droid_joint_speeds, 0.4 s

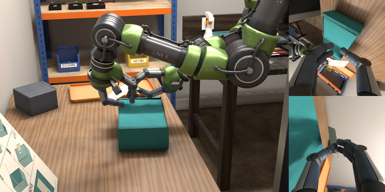R joints -41 -25 112 -31 -53 47, 455 -64 138, 99 9 -11, 11 2 99, 0, tips 0 -7 144, 12 7 146, -12 6 147. L joints -7 12 98 12 -95 -150, 495 81 152, -43 -41 -81, 85 12 -51, 14, tips 0 16 145, 12 -15 147, -12 -15 147. Torso joints 724. Base. Camera 513 1135 596, -6 -92 -38, -100 8 -2

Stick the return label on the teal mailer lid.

[-0.66, 0.11, -0.07, -0.27, -0.57, 0.71, 1.00, 0.000, 0.000, 0.000, 0.000, 0.000, 0.000, 0.000, 0.000, 0.000, 0.00, 0.00, 0.00, 0.00, 0.00, 0.00, 0.88, 0.000, 0.000, 0.000, 0.000, 0.000, 0.000, 0.000, 0.000, 0.000, 0.000, 0.000, 0.000, 0.000]
